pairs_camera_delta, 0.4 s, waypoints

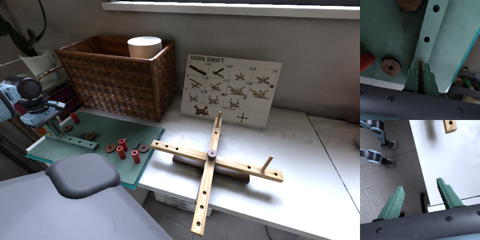R 415 190 286, -34 63 70, 31 -63 71, 62. L -509 51 627, 0 75 66, -24 64 -73, 8. Base. Head 39 41. Camera 513, 0 -75 -66

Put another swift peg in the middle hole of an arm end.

R: position x=+0 y=+0 z=+0 | L: position x=+32 y=-32 z=-28 grip=-8 | base forward=+0 left=+0 turn_left=+0.0
